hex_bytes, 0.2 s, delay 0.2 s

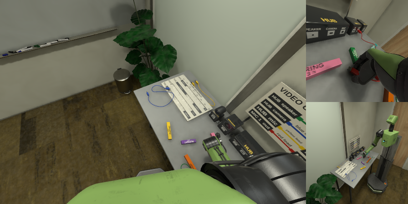R 376 836 107, 3 100 3, 70 0 -71, 24, tips 15 28 124, 24 67 125, 7 67 125, -10 40 66. Base. Head -9 57. Camera 845, 0 84 54, 100 0 0

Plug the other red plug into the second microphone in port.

8008057FD800800800CC18028348008007CE8007FC7C87FB800800800800800800800800
